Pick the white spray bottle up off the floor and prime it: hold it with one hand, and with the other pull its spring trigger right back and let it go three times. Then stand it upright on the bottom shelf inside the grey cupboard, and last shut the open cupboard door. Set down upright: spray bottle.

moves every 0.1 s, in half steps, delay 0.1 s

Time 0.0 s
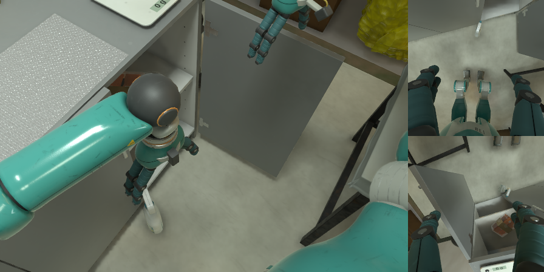C560 R546630386500600500425500434126t500425646i512574647m488574647e615588361 L487653319500600500576500565126t500575645i512426647m488426647e432604268

hold
E510502
R500500500 E533506
E559511
E572514
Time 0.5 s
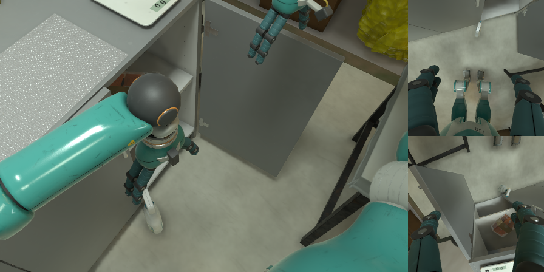C560 R546630386500600500425500434126t500425646i512574647m488574647e615588361 L487653319500600500576500565126t500575645i512426647m488426647e432604268

E563512
hold
hold
hold
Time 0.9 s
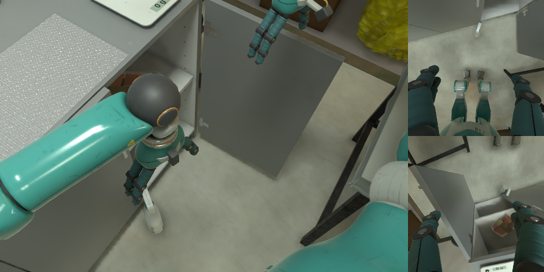C560 R546630386500600500425500434126t500425646i512574647m488574647e615588361 L487653319500600500576500565126t500575645i512426647m488426647e432604268

hold
hold
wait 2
R494516499498498505500 L500506504503502499500t500492500i500508500m500508500
R483534499492498512500 L501512507504504500500t500490501i500504501m500504501
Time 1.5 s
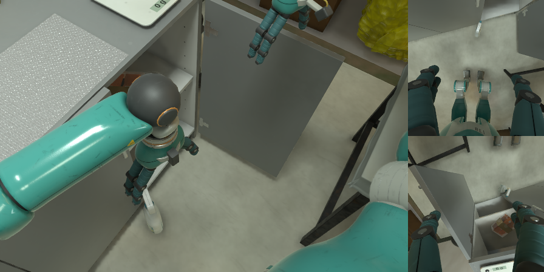C560 R546630386500600500425500434126t500425646i512574647m488574647e615588361 L487653319500600500576500566126t500575645i512426647m488426647e432604268

R473558496489496519500 L499520511507506499500t500487504i500510503m500510503
R463576494486494526500 L498528514510508498500t500498499i500504499m500504499
R458590492484492530500 L497536521512512497500i500502499m500502499
R456598491485492533500 L498540523514514498500t500502498i500500498m500500498
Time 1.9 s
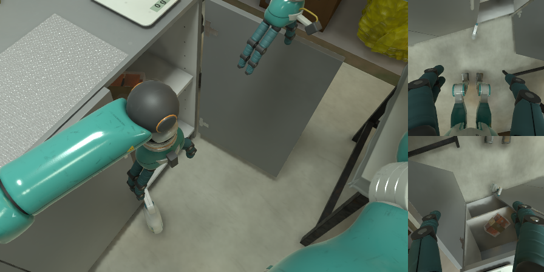C560 R540642385487599492428485432126t500425646i512574647m488574647e617591361 L487657321501600505578496562111t500563648i512435648m488435648e431607268

R454600490487494534500 L498544523516514499500t500499499i500502499m500502499
R455598488488496532500 L496546523519514498500t500490502i500508501m500508501
R454598486491496529500 L496548523519514498500t500498500i500501500m500501500
R455598484494496528500e480522515 L496546523517514497500t500492501i500506501m500506501
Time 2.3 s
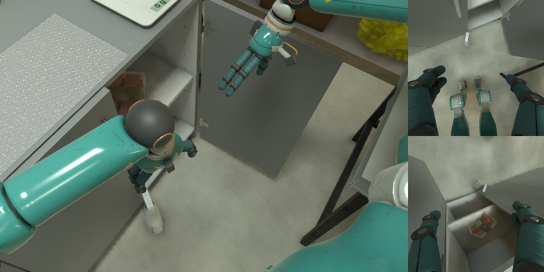C560 R530663382465592481437462432126t500425646i512574647m488574647e617597362 L487667327504598517584488552107t500563646i512438647m488438647e429613266

R455600482496498527500e475522517 L496546523517514497500t500504498i500498499m500498499
R455600482497500525500 L495548522519514498500t500504499
R457600478501500522500 L495548520519514498500t500505499
R457600478503500521500 L496546518520514496500i500498500m500498500
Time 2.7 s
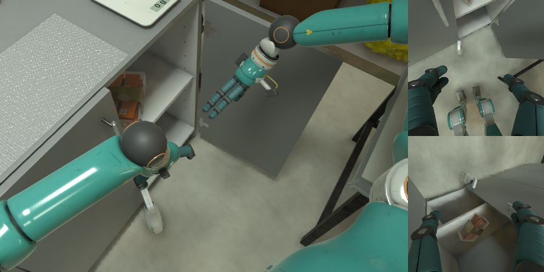C560 R518687378447581476448447433126t500425646i512574647m488574647e610605367 L486678333509595530589479540107t500563646i512439647m488439647e426623262

R456598476504502520500 L494546517520514496500
R457598474507506519500 L493548515519512498500
R460598473510506516500 L495548515519512498500e492532479
R460598471511508514500 L495548515519514498500
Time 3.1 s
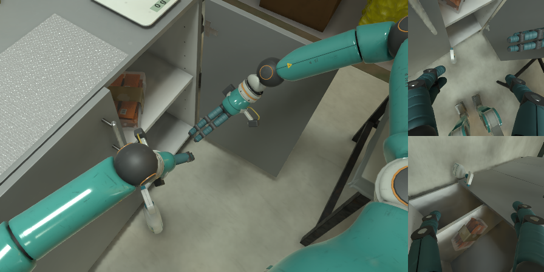C560 R509708373436574481454443432126t500425646i512574647m488574647e602619371 L485688336514590542592473527109t500563645i512437647m488437647e424631257

R459596470514510513500 L493548515519514498500
R458598468515510511500 L492548512519512498500
R458596466518512508500 L493548510519512498500
R461596465521514507500 L491550509519512498500
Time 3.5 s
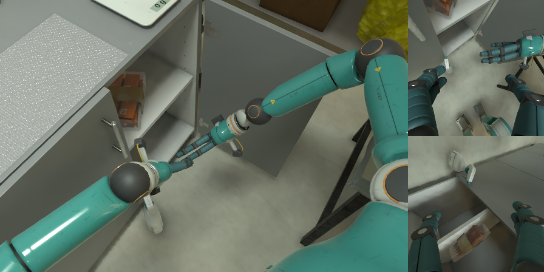C560 R501726367429570491455445430126t500425646i512574647m488574647e595632371 L484697339520584551594469515109t500563645i512437647m488437647e423637253

R462596463522516505500 L491550509519512498500
R463598461523518504500 L492550507519512498500
R461596460526520501500 L491550505519512498500
R462596458529522500500 L490550502519512498500
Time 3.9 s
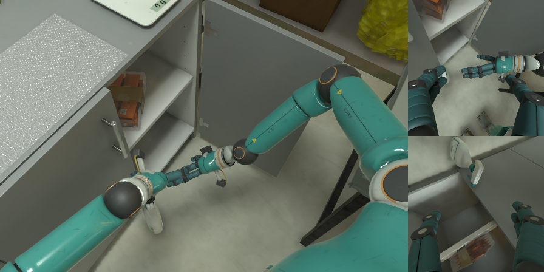C560 R492747359426567510449454428126t500425646i512574647m488574647e579649367 L482708341526576560594466502109t500563645i512437647m488437647e423646247

R463594457529522498500 L490548502519512498500e504528477
R464592457528524497500 L491548500519510498500e506526481
R466586458528524495500 L492542498517508497500
R470578460527522495500 L493536497514508498500
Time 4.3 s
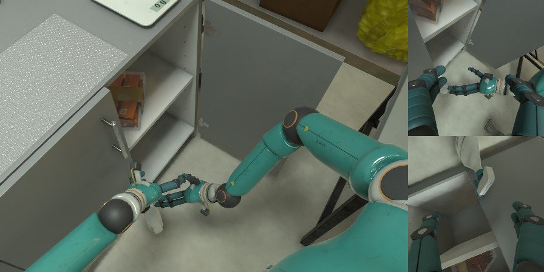C560 R484768351430563535437469429126t500425646i512574647m488574647e563670352 L480718342533567567593465489109t500563645i512437647m488437647e424652243

R477558470520518496500 L495524498511506501500
R485538480514514498500 L496516498507504499500
R493520490 L498508499
R497506497503502499500
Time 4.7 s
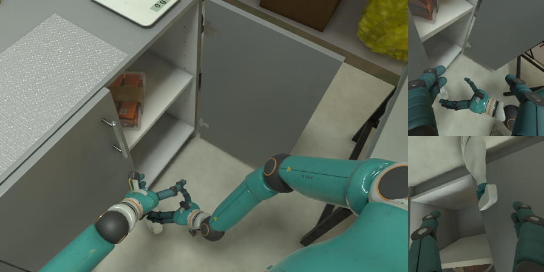C560 R479781344438558553427482434126t500425646i512574647m488574647e554685330 L479724341537561570592466481109t500563645i512437647m488437647e425655241

R501500503
hold
hold
hold
Re494498513 Le498506499
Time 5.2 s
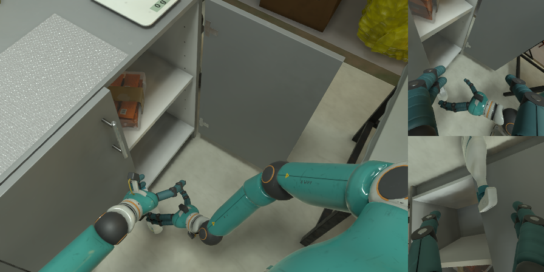C560 R479782344439557554426483435126t500425646i512574647m488574647e553685328 L479724341537560571592465481109t500563645i512437647m488437647e425656241

R499498502 L499498502
Re501504522 Le492510498
Re503510528 Le490512498
Re504512530 L501500498e488516497
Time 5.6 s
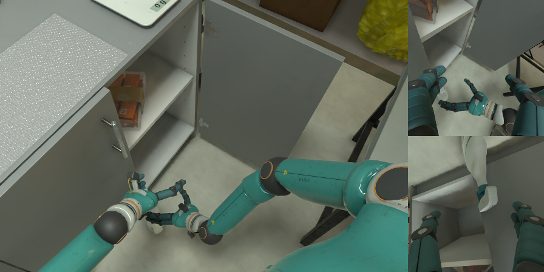C560 R479781344439558554426483435126t500425646i512574647m488574647e553686331 L479725341537560570592465481109t500563645i512437647m488437647e425657240

Re503512532 Le488516497
Re503514532 Le487518499
Re504516535 Le486520498
Re503518537 L500498500e485522500
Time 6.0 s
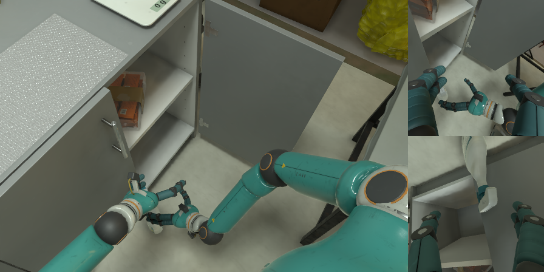C560 R479781344439558554426483435126t500425646i512574647m488574647e554689337 L479724341537560571592465481109t500563645i512437647m488437647e422661240

R500498500e502520538 Le483524499
Re502522538 Le482526501
Re502524538 Le482526501
Re501526536 L502498501e481528502
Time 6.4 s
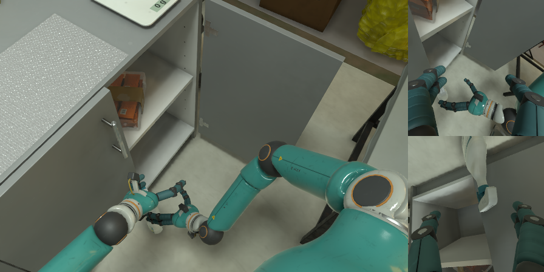C560 R479781344439558554426483435126t500425646i512574647m488574647e554693345 L479724342537560571592465481109t500563645i512437647m488437647e419666239

Re501526536 Le483528503
R500500500e500528533 Le482528505
Re501530531 Le482528505
R498500499e499530530 L500500500e482528505
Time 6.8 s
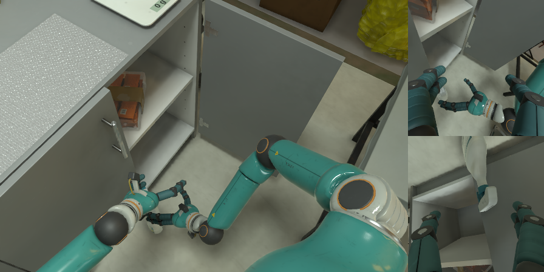C560 R479781344439558554426483434126t500425646i512574647m488574647e555698353 L479724342537560571592465481109t500563645i512437647m488437647e415672240

Re497530530 Le484528506
Re498530528 L501500498e483526508
Re499530526 Le483526508
R500500500e497530525 L500502500e485526509
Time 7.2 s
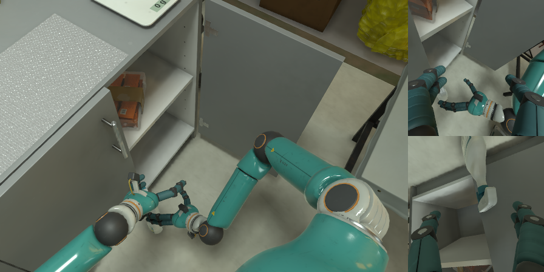C560 R479781344439558554426483434126t500425646i512574647m488574647e555706361 L479724341537560571592465481109t500563645i512437647m488437647e410680242

Re496530523 Le486524511
Re496530523 Le486524511
R500502500e495530522 L503500499e486524511
Re495528520 Le489522510
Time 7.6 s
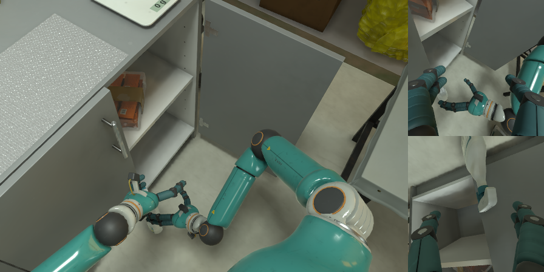C560 R479781344439558554426483434126t500425646i512574647m488574647e554711365 L479724342537560571592465481109t500563645i512437647m488437647e408684243

Re496522514 L500502500499500502500e491516509
Re496516509 Le493512506
Re497514507 Le496510505
Re498512505 Le497508503
